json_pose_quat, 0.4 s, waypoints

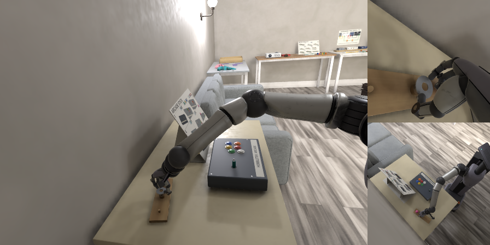R 666 -249 35, 2 -1 -100, 74 -68 2, 20, tips 14 16 91, 14 61 92, 6 37 58, -8 34 51. Base. Camera 542 379 553, 3 -93 -37, -100 0 -9
{"arm": {"position": [0.666, -0.249, 0.035], "rotation": [0.009, 0.915, 0.403, 0.005], "gripper": 0.020, "thumb": [0.014, 0.016, 0.091], "index": [0.014, 0.061, 0.092], "middle": [0.006, 0.037, 0.058], "ring": [-0.008, 0.034, 0.051]}, "base": [0.000, 0.000, 0.000]}

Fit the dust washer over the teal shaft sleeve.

{"arm": {"position": [0.531, -0.288, 0.087], "rotation": [0.010, 0.919, 0.395, 0.006], "gripper": 0.006, "thumb": [0.014, 0.018, 0.090], "index": [0.015, 0.056, 0.091]}}
